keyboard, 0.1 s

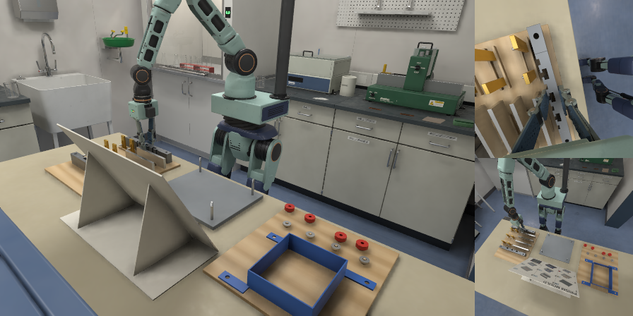R -346 476 1190, 0 100 1, 63 -1 78, 24. Base. Camera 521, 1 40 92, 100 -3 0

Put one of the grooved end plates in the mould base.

> r8 x24
